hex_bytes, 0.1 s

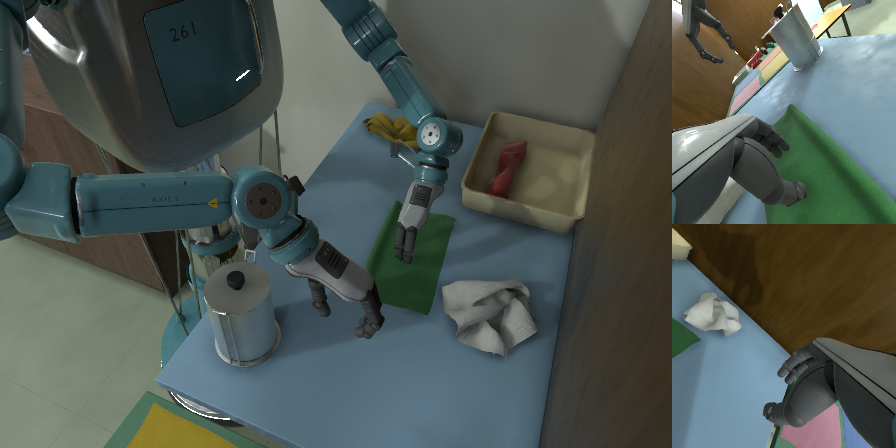R 10 590 424, 0 100 0, 91 0 -42, 41, tips 15 19 124, 21 75 125, 4 75 125. L 143 755 716, -1 100 -3, 35 3 94, 51, tips 15 -14 124, 21 -80 126, 4 -80 126. Base. Camera 1582, 0 70 72, 100 0 0

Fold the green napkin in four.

80080080080080080092D80080080080080080080080080080A80781980080080076A800800800800800800800800800800800800
